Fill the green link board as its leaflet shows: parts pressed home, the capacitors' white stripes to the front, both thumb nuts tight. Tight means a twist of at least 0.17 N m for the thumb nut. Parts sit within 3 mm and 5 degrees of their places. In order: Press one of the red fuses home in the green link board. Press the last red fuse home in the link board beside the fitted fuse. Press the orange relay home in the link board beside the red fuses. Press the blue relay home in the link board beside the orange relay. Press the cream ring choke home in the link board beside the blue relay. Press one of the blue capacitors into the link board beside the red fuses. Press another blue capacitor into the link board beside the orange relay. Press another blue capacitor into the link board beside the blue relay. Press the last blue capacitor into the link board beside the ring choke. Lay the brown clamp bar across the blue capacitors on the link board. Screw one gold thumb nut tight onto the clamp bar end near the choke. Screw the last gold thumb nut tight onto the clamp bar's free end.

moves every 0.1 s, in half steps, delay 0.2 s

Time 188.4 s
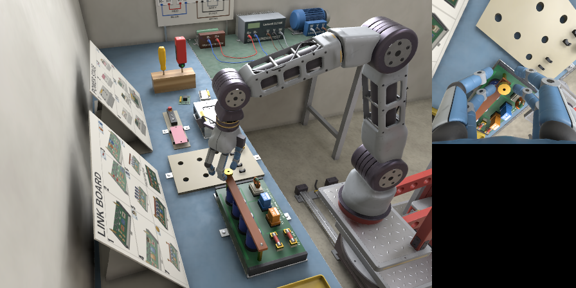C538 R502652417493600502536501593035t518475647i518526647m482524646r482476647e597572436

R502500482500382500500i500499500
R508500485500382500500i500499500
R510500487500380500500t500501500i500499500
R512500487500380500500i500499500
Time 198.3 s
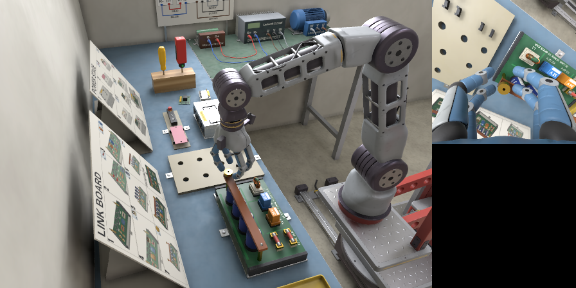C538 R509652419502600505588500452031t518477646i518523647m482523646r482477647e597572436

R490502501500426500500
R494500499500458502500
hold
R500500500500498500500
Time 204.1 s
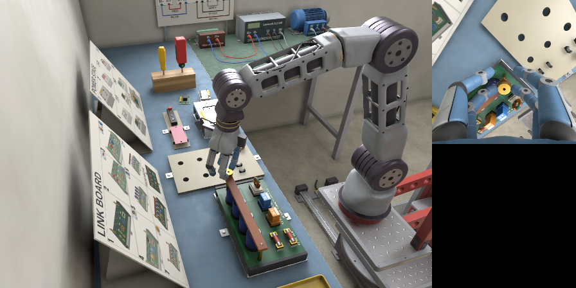C538 R503652416492600502536501593031t518476646i518523647m482520644r482480644e597572436

R504500484500380500500r500497501
R508500483500382500500m500502501
R510500485500382500500
R512500487500380500500m500501500
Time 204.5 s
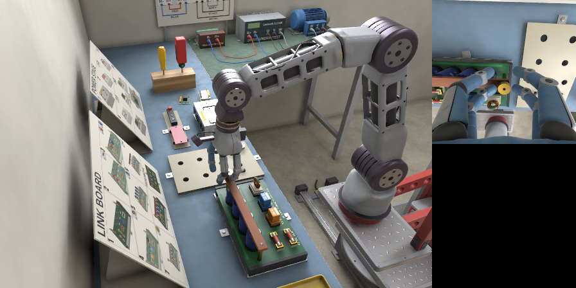C538 R503652412493600496446500584031t518476646i518523647m482523646r482477646e597572436

R515500492498380500500
R517500496498380500500
R518500498500380500500
R518500502500380500500
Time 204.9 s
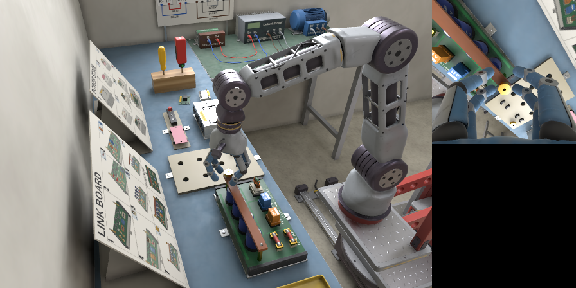C538 R506652411497600492404500527031t518476646i518523647m482523647r482477646e597572436

R518500504500382500500
R513500510500382500500
R513500512500380500500
R510500513500380500500
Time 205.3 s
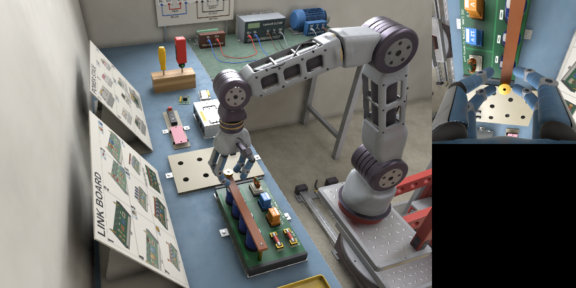C538 R509652411503600493415499447031t518476646i518523647m482523647r482477646e597572436

R508500515500380500500
R504500517500380500500
R500500518500382500500
R496500516500382500500
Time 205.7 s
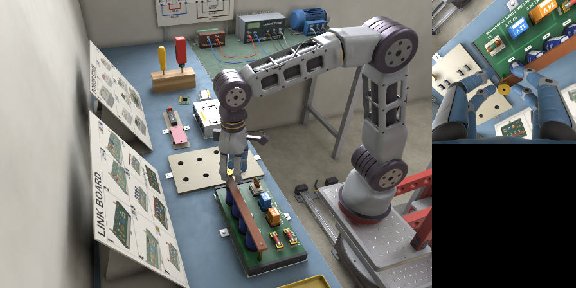C538 R511652415506600499493499400031t518476646i518523647m482523647r482477646e597572436

R492500515502380500500
R490500513502380500500
R488502513500380500500
R485502508500382500500
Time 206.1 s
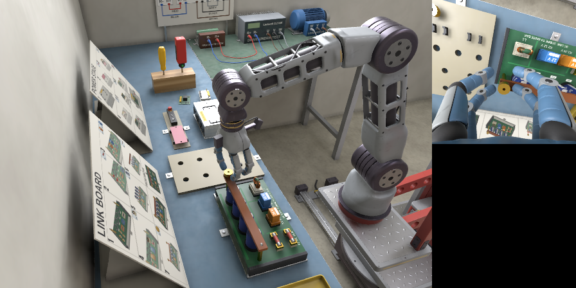C538 R510652418505600505569500428031t518476646i518523647m482523647r482477646e597572436

R485504506500392500500
R488502502500412500500
R492502501500440500500
hold
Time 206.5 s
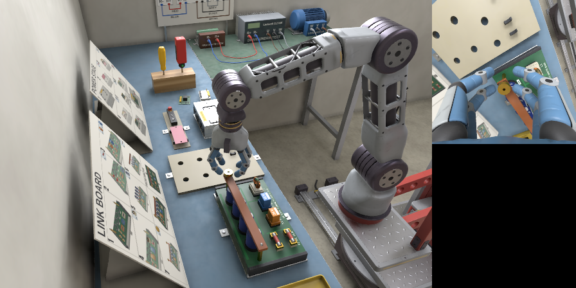C538 R507653419500600507600500493031t518476646i518523647m482523647r482477646e596572436

R500500500500492500500
hold
R500500500
Rt500501500i500498500m500498500r500501500
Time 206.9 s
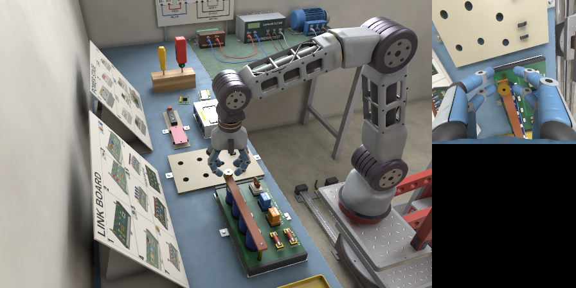C538 R506653419499600507600501506031t518476646i518523647m482523647r482477646e597572436

R500500500500502500500t500504500i500495500m500495500r500504500
Rt500504500i500495500
R500500500500504500500t500504500i500495500m500495500r500504500
R502500500500510502500t500504500i500496500m500495500r500504500
R504500501500530502500t500504500i500497500m500499500r500504500
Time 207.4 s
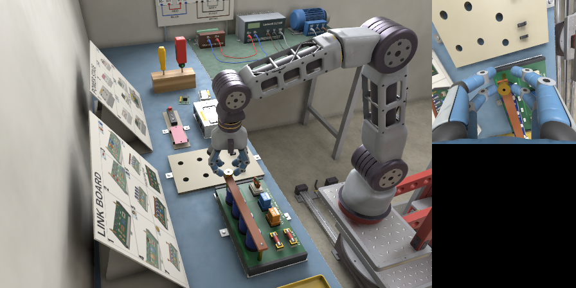C538 R506653419499600507600501505022t518480646i518518647m482519647r482480646e597572436

R508500499500554500500t500507498i500489496m500488496r500511497
R510502497500584500500t500517492i500473486m500472486r500527487
R515500494500604500500t500525485i500463475m500459474r500540475
R515500490500616500500t500517490i500475484m500462477r500536478
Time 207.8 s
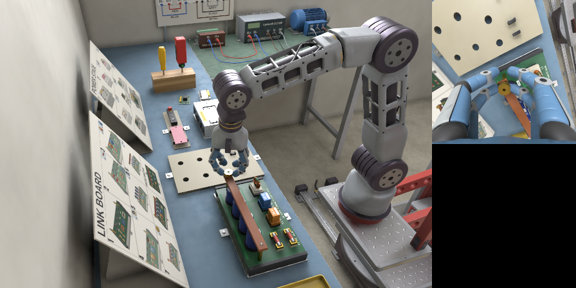C538 R508653419501600507598501479007t518487645i518510644m482517647r482482646e597572436

R514498488500620500500t500493504i500513506m500499501r500502501
R510498485500620500500t500491504i500514507
R506500485500620500500
R502502484500620500500m500497500
